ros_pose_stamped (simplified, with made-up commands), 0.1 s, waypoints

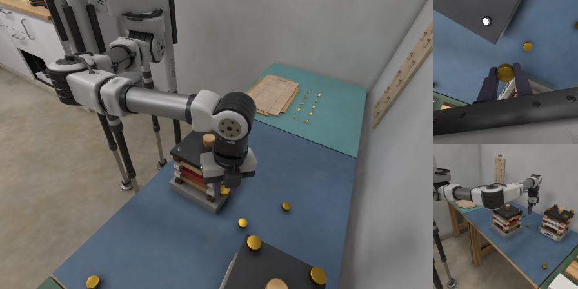R 791 -119 176, 0 0 -100, 47 88 0, 26. Base. Camera 985 -347 613, -52 51 -69, 66 75 6
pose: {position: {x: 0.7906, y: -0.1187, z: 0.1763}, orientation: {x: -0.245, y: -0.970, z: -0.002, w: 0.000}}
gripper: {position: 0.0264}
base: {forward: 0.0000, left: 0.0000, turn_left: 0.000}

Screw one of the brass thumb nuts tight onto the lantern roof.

pose: {position: {x: 0.7732, y: -0.1087, z: 0.2202}, orientation: {x: -0.129, y: -0.992, z: -0.002, w: 0.001}}
gripper: {position: 0.0185}
base: {forward: 0.0004, left: -0.0002, turn_left: 0.000}
